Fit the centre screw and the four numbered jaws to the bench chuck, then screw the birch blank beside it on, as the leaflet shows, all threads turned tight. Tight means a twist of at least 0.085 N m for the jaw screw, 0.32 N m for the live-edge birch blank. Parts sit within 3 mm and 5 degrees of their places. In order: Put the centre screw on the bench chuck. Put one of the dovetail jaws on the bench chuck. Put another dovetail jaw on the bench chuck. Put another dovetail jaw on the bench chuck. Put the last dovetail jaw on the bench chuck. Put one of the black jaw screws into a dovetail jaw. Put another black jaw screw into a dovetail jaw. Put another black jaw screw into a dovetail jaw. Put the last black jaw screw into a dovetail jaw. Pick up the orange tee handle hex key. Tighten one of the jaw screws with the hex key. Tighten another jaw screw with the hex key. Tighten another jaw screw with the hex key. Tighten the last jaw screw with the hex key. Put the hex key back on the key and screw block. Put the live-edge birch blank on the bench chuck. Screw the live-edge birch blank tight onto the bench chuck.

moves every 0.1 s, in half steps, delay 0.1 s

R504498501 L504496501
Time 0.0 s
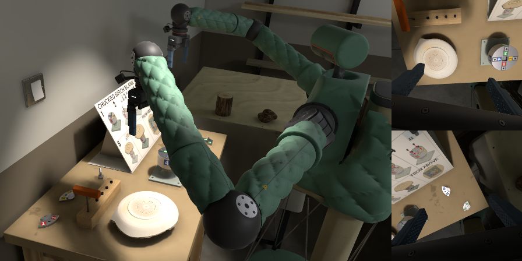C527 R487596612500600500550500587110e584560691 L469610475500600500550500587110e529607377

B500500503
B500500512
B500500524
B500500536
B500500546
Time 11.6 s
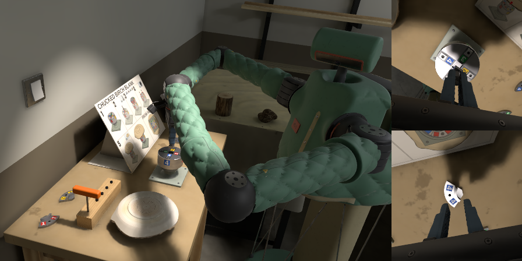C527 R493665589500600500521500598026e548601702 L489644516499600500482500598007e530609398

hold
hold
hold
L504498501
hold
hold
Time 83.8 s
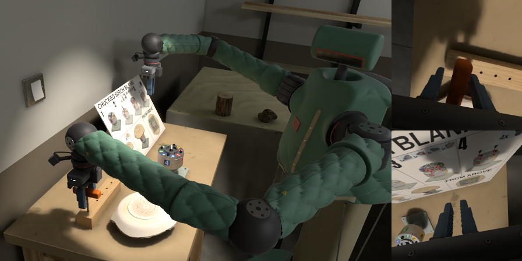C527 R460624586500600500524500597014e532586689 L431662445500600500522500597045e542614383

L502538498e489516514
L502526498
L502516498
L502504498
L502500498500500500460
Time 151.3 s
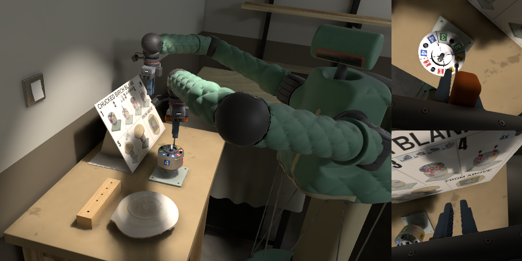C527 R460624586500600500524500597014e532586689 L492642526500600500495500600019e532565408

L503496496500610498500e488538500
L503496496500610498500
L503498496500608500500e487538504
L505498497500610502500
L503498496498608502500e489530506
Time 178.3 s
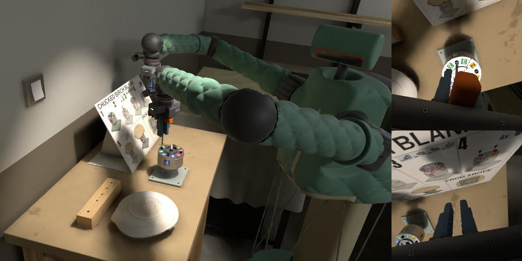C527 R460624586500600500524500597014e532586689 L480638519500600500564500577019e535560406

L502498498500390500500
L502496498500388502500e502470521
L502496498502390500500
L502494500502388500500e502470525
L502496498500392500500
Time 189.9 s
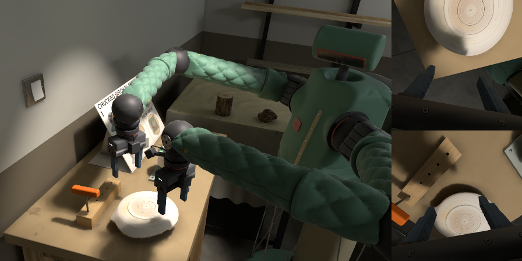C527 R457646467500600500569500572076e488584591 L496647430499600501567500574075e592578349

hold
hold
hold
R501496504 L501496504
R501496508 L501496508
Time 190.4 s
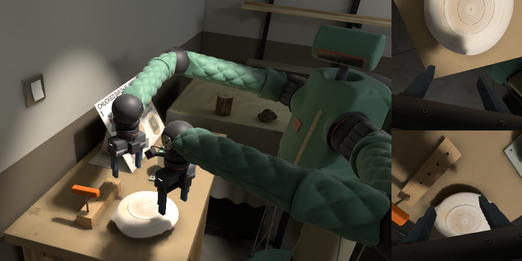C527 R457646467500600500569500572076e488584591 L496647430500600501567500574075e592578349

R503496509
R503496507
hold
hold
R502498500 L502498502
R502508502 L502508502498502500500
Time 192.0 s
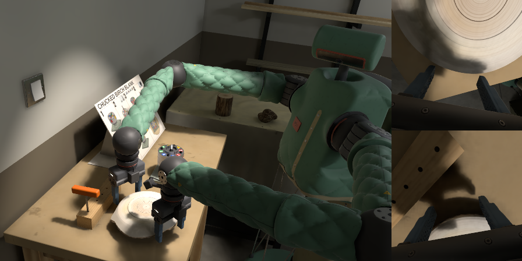C527 R457675467500600500570500571076e486599589 L495675430500600500571500570075e587588349

R502514502 L501514504
R502504502 L502504502
hold
hold
hold
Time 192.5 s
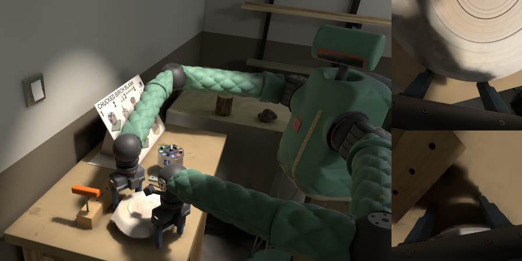C527 R457679467500600500570500571076e486601589 L495679430500600500571500570075e586590349

hold
hold
R502498500
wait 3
R507496497 L497496508
R512496492500500500488 L494496511498500500489
R511496494 L494498511
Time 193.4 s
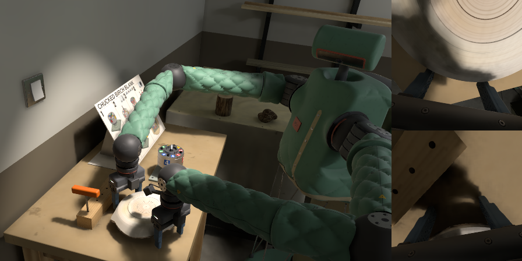C527 R457679467500600500570500571076e486601589 L495679431500600500571500570075e586590350

R509498497 L497498508500500500500
R509498495
R509498494 L498496510
R512496492 L496496510e482498509
hold
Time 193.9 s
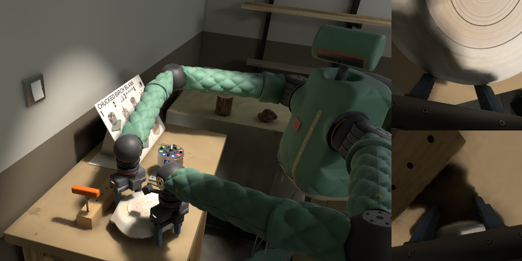C527 R458679466501600500570499572065e486601588 L494679432500600499571500571065e584590350

R512498492
hold
hold
R512486492 L494486511
R514474490 L494472513
R514448490 L494446513
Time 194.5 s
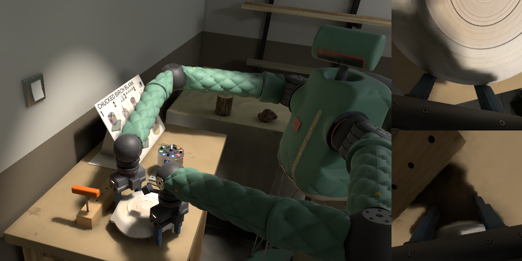C527 R458678466501600500570499572065e486601588 L494679431501600499571500571064e584589350

R516426493 L495422515
R518410501e504458489 L498406524e490464510
R520408512 L500400535e483458517
R521410528 L501402551
R525418545 L504412568
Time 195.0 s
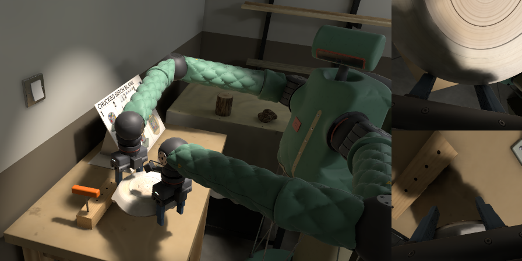C527 R459658469500600500570500572065e487591592 L495659435501600499571500571065e586581351

R528424560 L508420583
R530432570 L510428593e449462538
R533448577 L513442600e441464544
R534462581 L514456604e437470548
R535478587 L515472610e429476555
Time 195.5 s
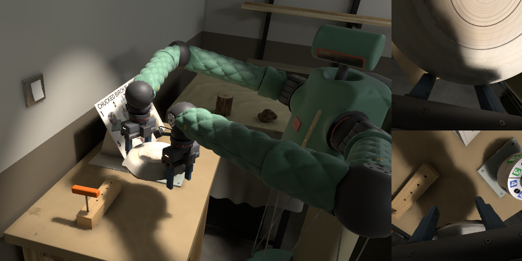C527 R463642490500600499570500572065e490582612 L499643455501600499571500571064e579571357

R536488594 L516484617e424478560
R536494594 L516490617e421482565
R537494592 L514490614e423482568
R535496587 L515492610e425484570
R535500579 L515494600e431488569
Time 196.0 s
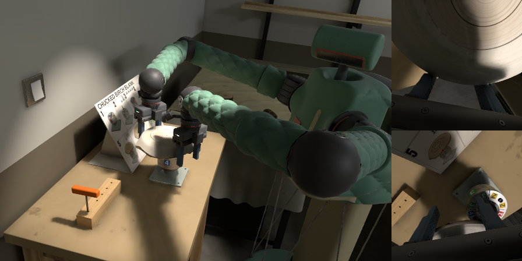C527 R469640518500600499570501572065e498581639 L505641483501600499570500571064e563564371

R530502560 L510496583
R525502541 L503498563
R519502518 L499496540
R518500503 L496494524
R516498493 L496492513
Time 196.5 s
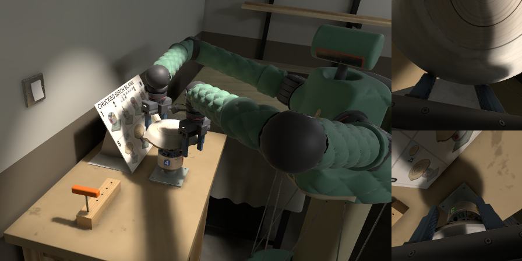C527 R473641533501600499569500572065e505583655 L509642498501600499570500571064e552562382

hold
hold
R514498490 L492492511
R512502490 L492494511
R512506488 L492498509
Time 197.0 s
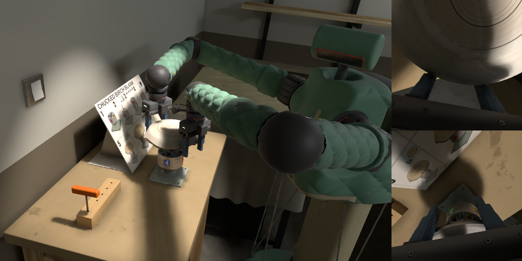C527 R473642533501600499569500572065e506584656 L509643499501600499571499571064e551562383

R513508486 L492502509
R515508486 L492502509
R515506486 L492500509
R514504488 L494498509
R514504488 L494500509
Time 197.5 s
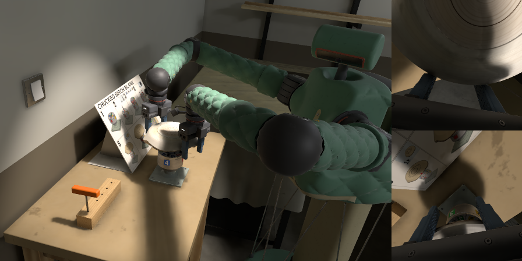C527 R473644533501600499569500572065e505585655 L509645499501600499570500571064e551563383

hold
L492498509
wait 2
R512498488 L492492509
R512492488 L492486509
R512484488 L492480509e492494513
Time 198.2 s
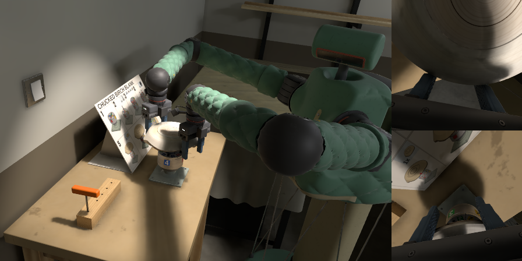C527 R473644533501600499569500572065e505585655 L509645499501600499571500571064e551564383

R514480488 L494476509
hold
L496486510
hold
R513496486
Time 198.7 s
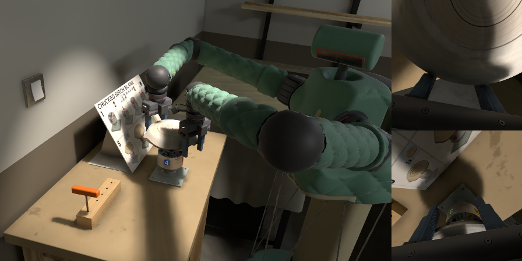C527 R473642533501600500569500572065e506584655 L509643499501600499571500571064e551562383

hold
R513498486 L494492509
R513500486 L494494509
R513504486e489498480 L493498507
R513506486 L493500507
R513506486 L492500509
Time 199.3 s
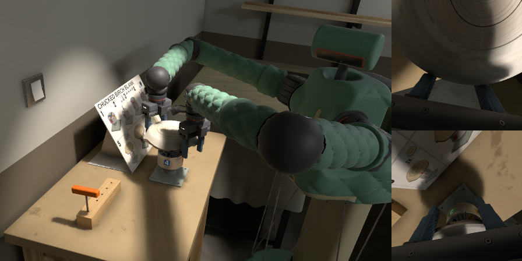C527 R473643533501600500569500572065e505584655 L509644498501600499570500571064e551562383

R514506488 L494500509
R514506488
L494498511
hold
R512504488
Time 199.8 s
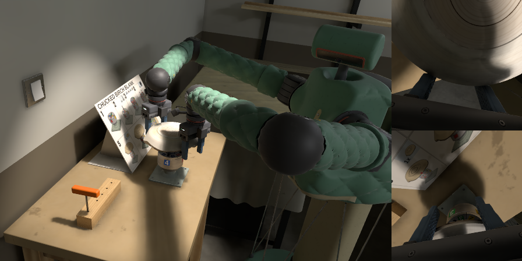C527 R473644533501600499569500572065e505584655 L509645498500600499571501571065e551563383

L492498511
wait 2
R512498488 L492492511
R514492488 L492486511
R514484488 L494480511
R514478488 L494476511
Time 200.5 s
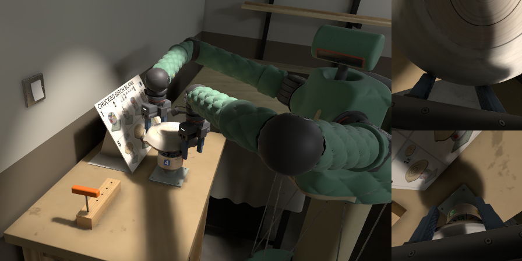C527 R472644533501600500569499572065e505584655 L509645498501600499571500571065e551563383

hold
hold
hold
hold
R511500486
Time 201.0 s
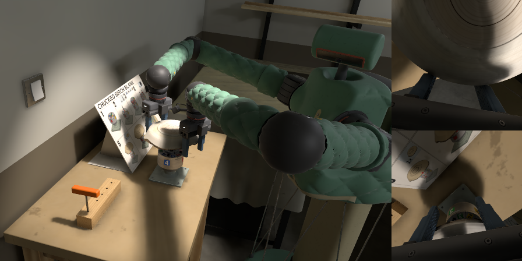C527 R473642533500600500569500572065e506583655 L509643498501600499571500571065e551562383

R511502486 L488496508
R513504486 L490498508
R512504488 L492500509
R514504488 L494500509
R514506488 L492500509
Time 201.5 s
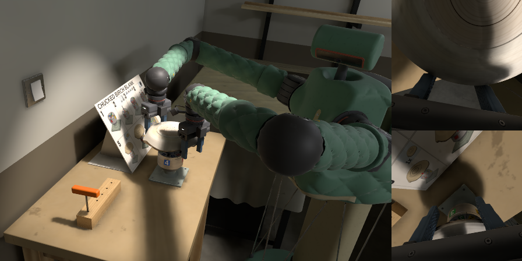C527 R472644533501600500569500572065e505584655 L508644498501600499571500571065e551563383

R512504488 L492500511e488502510
R512506488 L492500511
hold
hold
R512500488 L490494510
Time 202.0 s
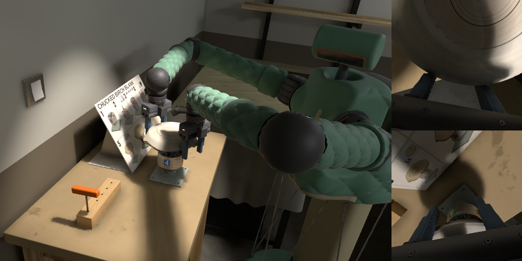C527 R472644533501600499569500572065e505585655 L509645498500600499570500571065e551563383

R512492488 L490488510
R512486488 L492482511
R512480488 L492478511
hold
L494480509
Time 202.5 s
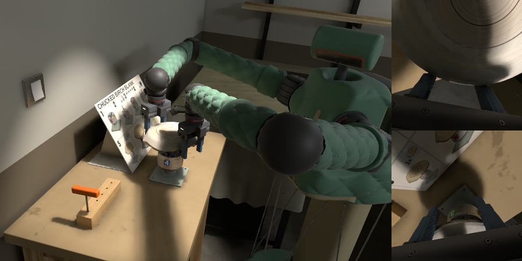C527 R472644533501600500569500572065e505585655 L508644498502600499571499571065e551563383

R517484487
hold
hold
L490494508
R512500488 L492494511
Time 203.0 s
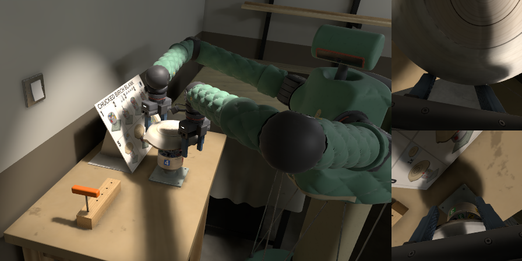C527 R472642533500600500569500572065e505584655 L508643498501600499571500571065e551562383

R514502488 L494496511
R514504488 L494498509
R515506486 L494500509
R515506486 L492500509
R514504488
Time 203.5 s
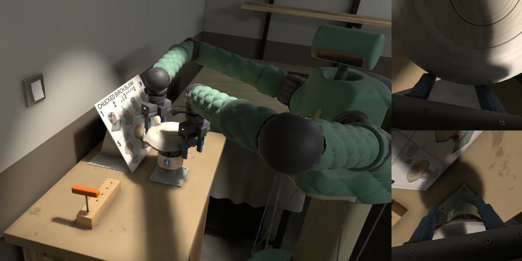C527 R472644533500600500569500572065e505585655 L509644498501600499570500571065e551563383

L492500511
hold
hold
R512498488 L492492511
R512492488 L492486511
R512486488 L492480511
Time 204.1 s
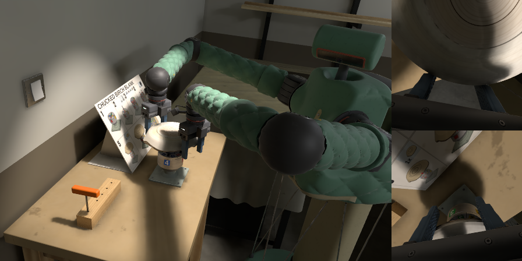C527 R472644533501600500569500572065e505585655 L509644498500600499570500571065e551563383

R514480488e493488483 L492478509
R515478486 L494478509
hold
hold
hold
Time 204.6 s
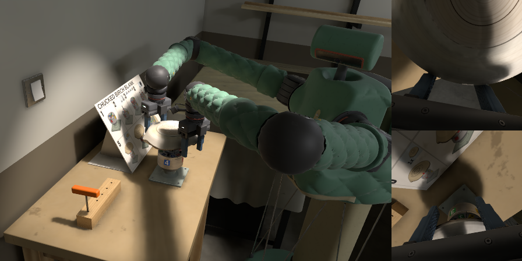C527 R472641533500600500569500572065e506583655 L509642498501600499571500571065e552562383

hold
hold
hold
hold
hold
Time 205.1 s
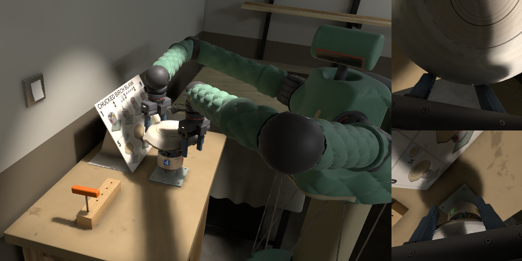C527 R472642533501600500569500572065e505583655 L508643498501600499570500571065e551562383

hold
R512496488502504502500 L492494509501502504500
R512498488501504504500 L492498511501502506500
R514500488501502504500 L492500509501502506500
R514502488501502504500 L492500509
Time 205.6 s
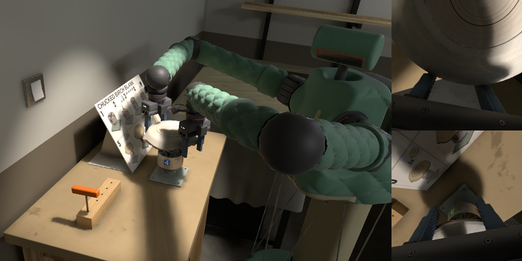C527 R472642533499600500569501572065e506583655 L508643498500600499571501571065e551563383

R515504486 L492500509e488502512
R513502486 L492498511e488500512
R512500488 L492498511e486506512
R512502488 Le486510512
L492496511500502502500
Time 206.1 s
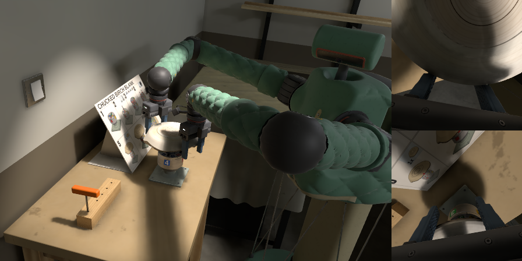C527 R472643533498600500569502572065e506583655 L509645498498600499571502571065e551562383

hold
hold
R510500490500504500503 L492498509
R510500492500504500510 L495498507502502502509
R505498495 L500496502
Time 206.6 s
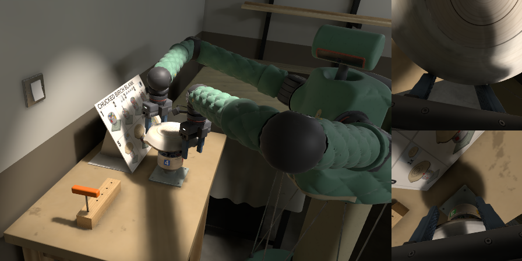C527 R472643533498600500569502572065e506584655 L509645498498600499571502571065e551562383

R500492500502502502515 L504492499500502500514
R497476504 L509478494
R495460507500502502514 L512464492
R499444504500500500500 L511450494
R504436501500494500488 L507442493
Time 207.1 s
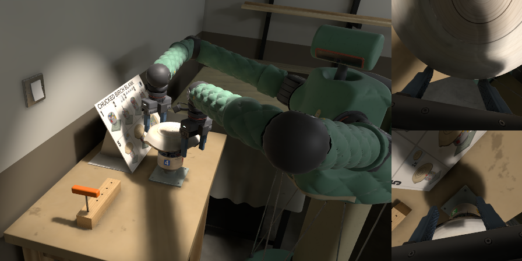C527 R471639534497600500570502571077e506582656 L509641497498600500571502570079e553561382

R507446493502478500500e497480485 L499442484e516482493
R512460488502458498471e491488480 L489450470
R522476479500436498500e488502478 L477466445
R527492472500418498467e484514477 L468480425500500498500
R529500473502414498500e482518475 L461490410
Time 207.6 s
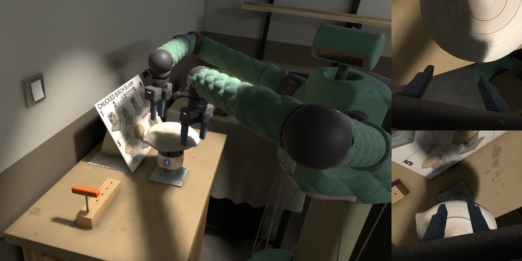C527 R474627532498600499544501590036e506577654 L507628490498600500571502570079e561557377

R529504475502420498486e482518475 L456494403498500498500
R524508482500438498500e485518479 L461496408
R516512489500460498500 L467496423
R509514495500480500500 L477498447500500500500
R504512501 L487498469
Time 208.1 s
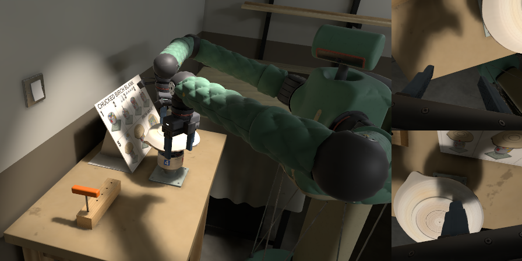C527 R480629526500600500482500598000e503580650 L496626466500600500571500570079e571562365

R502510502500498500500 L494498487
R502504502
hold
hold
hold
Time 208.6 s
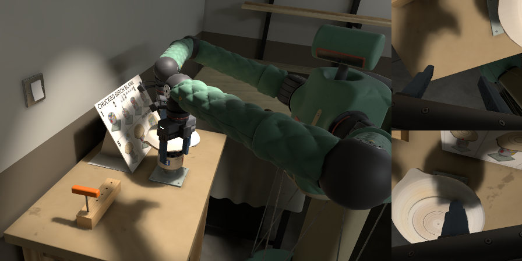C527 R480632526500600500478500598000e503582649 L494627462500600500571500570079e573564364

hold
hold
L502498500
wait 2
L502496500
hold
R506502503
R522502514
R543502522
R575504513
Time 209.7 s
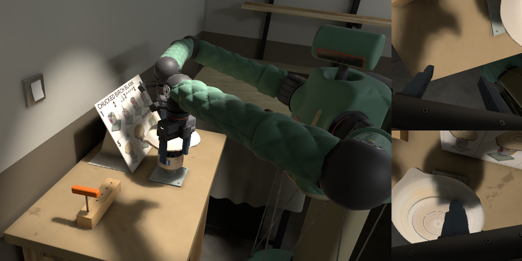C527 R481631527500600500478500598000e504582651 L493627462500600500571500570079e573564364

R595504492e497498493
R585506456e479492456
R563504422e464492427
R521504404e458498405
R478504405e461502408
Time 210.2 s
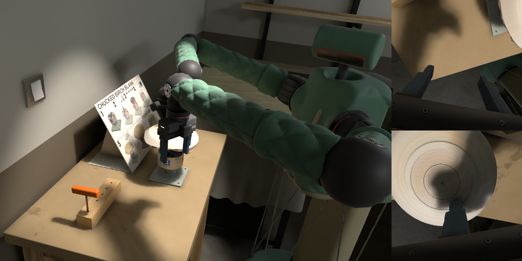C527 R501632520499600500478499598000e501579645 L494626462500600499571501570079e573564364

R438506428
R411504464
R406504514
R417504554
R446506588e521518567
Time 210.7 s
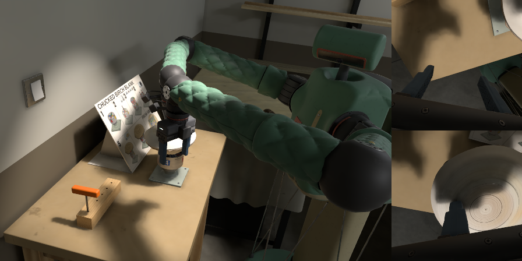C527 R485632505501600501478500598000e496580631 L493627461500600500571500570079e573564364

R484506605e530512581
R532504595
R570506575
R595506535
R603506492e497498493
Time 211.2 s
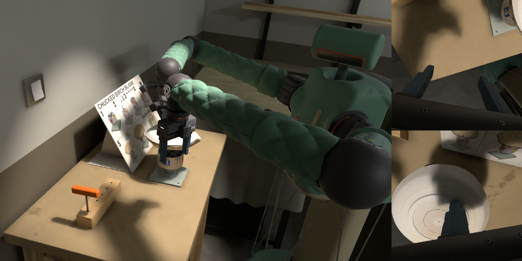C527 R484632527499600499479500598000e504582652 L494627462500600500571500570079e573564363

R585506446e475492449
R554504414e460496416
R511504402e458498405
R472504408
R432508435
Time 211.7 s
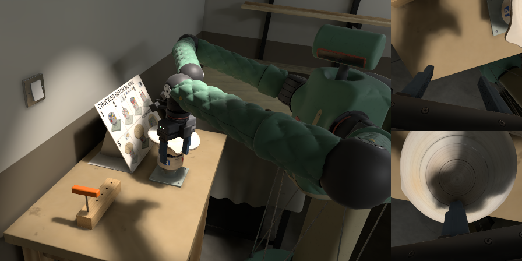C527 R501632514500600501478499598000e499578639 L494627462500600500571500570079e573564364

R410506472
R409504521
R418506561e511520543
R453506591e523514567
R494506605e532516585
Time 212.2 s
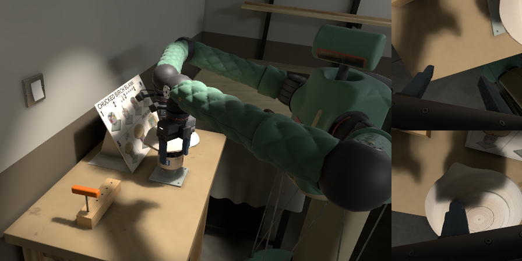C527 R479633509501600500478500598000e497581635 L493627461500600500571500570079e573564364

R540508594e533516579
R577508568e528510560
R601508526e512504524
R603506482
R582508437
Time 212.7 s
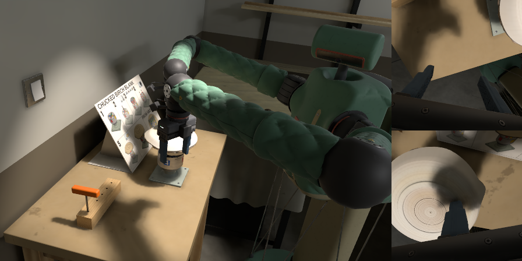C527 R490633529499600499479500598000e505581654 L494626462500600499571501570079e573564363

R546508411
R501508401e458500405
R461508412e466500415
R425510444
R406506481
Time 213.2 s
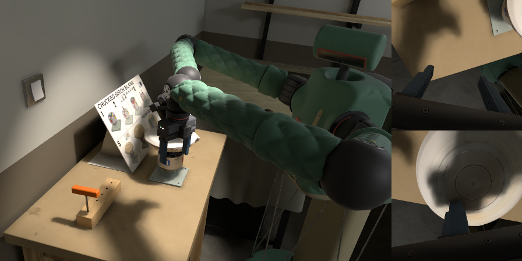C527 R498634508500600501478499598000e497579633 L494627461500600500571500570079e573564364

R405506530
R425506570
R463508597e525516576
R506506605e532510581
R549508590e533510577
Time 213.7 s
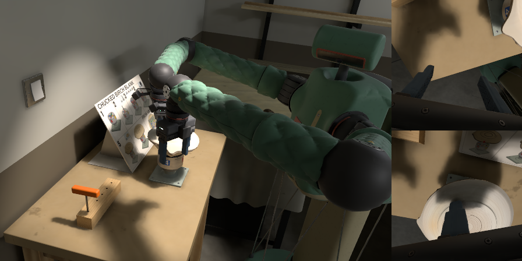C527 R477634515501600499479501598000e499582640 L493627462500600500571500570079e573564364

R585508562
R601508516
R598508477
R573508454
R541506452e477498455
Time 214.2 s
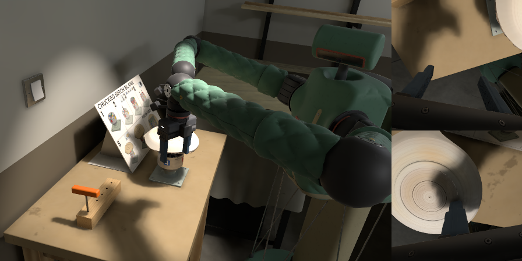C527 R496634527499600500479500598000e504582652 L494626462500600499571501570079e573564364

R515500470
R502494488498500498526
R487488496
R474484495498500502540
R461484491498500502540
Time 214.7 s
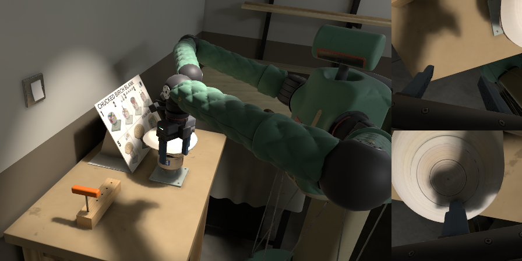C527 R500634520501600501479499598002e501580645 L493627461500600500571500570079e573564364

R453492488500500500540
R459496489500500500540
R475498494500500502532e494504489
R488498498e495502491
Re495506491
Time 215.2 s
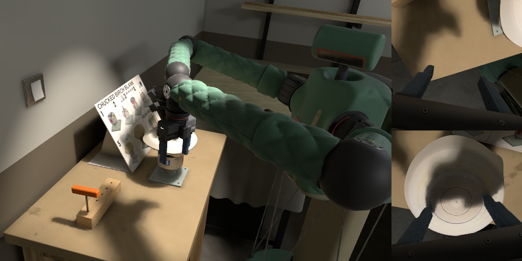C527 R490633517500600500479500598095e500580642 L493627461500600500571500570079e573564364

hold
hold
R502502502
R502508502
R502514502
